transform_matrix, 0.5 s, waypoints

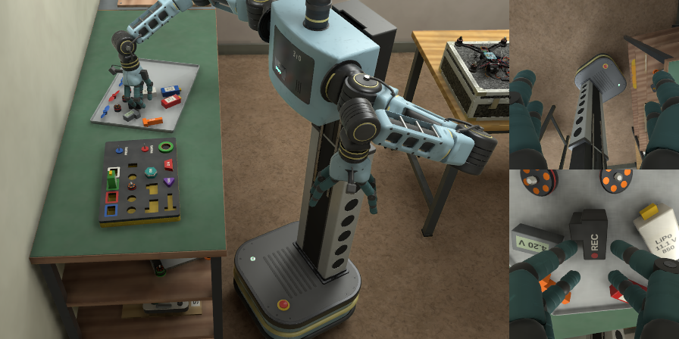R 400 -486 889, -11 12 -99, -74 -67 0, 32, tips 19 -24 131, 19 24 131, -19 23 131, -19 -23 131. L 235 421 1173, 0 0 -100, 80 -60 0, 112, tips 19 66 131, 19 -66 131, -19 -66 131, -19 66 131. Base. Camera 821 1028 2046, -36 -62 -70, -88 48 3
right matrix: 0.663 -0.741 -0.108 0.400 -0.732 -0.671 0.116 -0.486 -0.158 0.002 -0.987 0.889; gripper: 0.032; thumb: 0.019 -0.024 0.131; index: 0.019 0.024 0.131; middle: -0.019 0.023 0.131; ring: -0.019 -0.023 0.131
left matrix: 0.604 0.797 -0.003 0.235 0.797 -0.604 0.001 0.421 -0.001 -0.003 -1.000 1.173; gripper: 0.112; thumb: 0.019 0.066 0.131; index: 0.019 -0.066 0.131; middle: -0.019 -0.066 0.131; ring: -0.019 0.066 0.131
base: 0.000 0.000 0.000

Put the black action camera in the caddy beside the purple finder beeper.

right matrix: 0.663 -0.741 -0.107 0.400 -0.732 -0.671 0.115 -0.486 -0.157 0.002 -0.988 0.887; gripper: 0.010; thumb: 0.019 -0.012 0.131; index: 0.019 0.013 0.131; middle: -0.019 0.012 0.131; ring: -0.019 -0.011 0.131
left matrix: 0.604 0.797 -0.003 0.235 0.797 -0.604 0.000 0.421 -0.002 -0.002 -1.000 1.173
